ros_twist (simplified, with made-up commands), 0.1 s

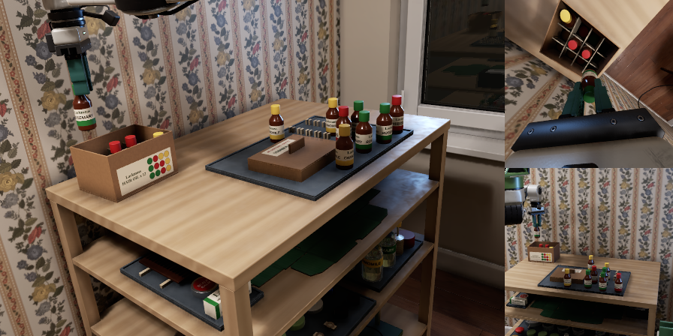R 958 179 229, 0 -1 -100, -76 65 0, 23. Base. Camera 50 644 412, 64 -67 -38, -74 -66 -8

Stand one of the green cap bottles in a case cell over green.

twist: {linear: {x: 0.017, y: 0.017, z: -0.065}, angular: {x: 0.00, y: 0.00, z: 0.00}}
gripper: {position: 0.000}
cmd_vel: {linear: {x: 0.000, y: 0.000}, angular: {z: 0.00}}
